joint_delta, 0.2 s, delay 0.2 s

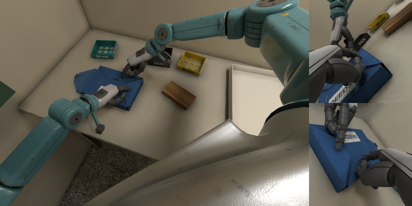R joints 83 45 -102 81 115 -31 -47, 545 -182 38, 3 7 -100, 45 89 8, 0, tips 32 78 95, 29 110 121, 5 40 64. L joints 42 20 -62 96 40 -40 0, 469 -59 29, 16 -28 -95, -48 82 -33, 0, tips 33 -78 95, 29 -109 122, 5 -40 64. Torso joints 307. Base. Head -29 60. Camera 126 -33 546, 44 -25 -87, -49 -87 0

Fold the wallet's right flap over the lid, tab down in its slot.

R501498498498498499502500t501500500i500499501m500500501 L501500498493504504496500t500500500i500500499m501501500 B500500500
